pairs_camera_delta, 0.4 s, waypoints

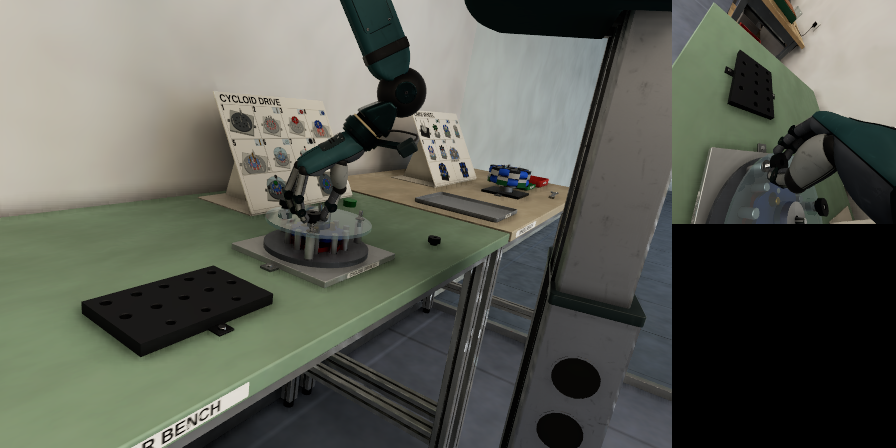R -37 -18 761, -16 89 43, -96 -4 -29, 19, tips 15 29 124, 24 62 125, 7 65 125. Base. Camera 297, 12 -95 -27

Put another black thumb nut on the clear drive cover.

position x=-1 y=+11 z=+2 rotation rx=+0.1 ry=+0.0 rz=+0.1 grip=-15 thumb thumb_x=+1 thumb_y=+12 thumb_z=-3 index index_x=-1 index_y=-7 index_z=-2 middle middle_x=+0 middle_y=-5 middle_z=-2 | base forward=+0 left=+0 turn_left=+0.0
